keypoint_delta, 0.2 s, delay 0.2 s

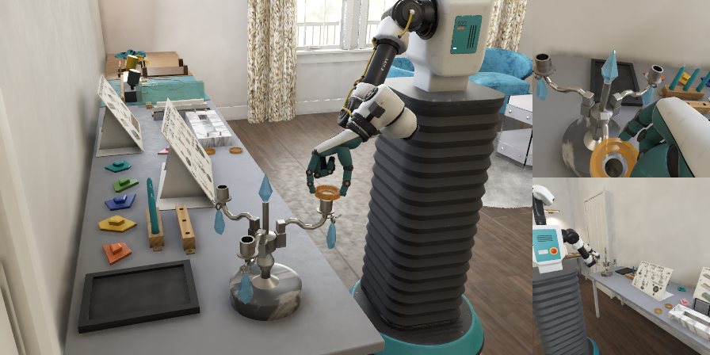R 136 435 936, -8 92 -39, -99 -2 15, 34, tips 16 13 125, 15 79 125, 6 45 63, -10 43 56, -22 42 51. Base. Camera 697, 0 40 92, 100 0 0

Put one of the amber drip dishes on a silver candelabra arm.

R499509501486499501516500497t501515498i501485498m500500500r500499500l501499501 B500500500
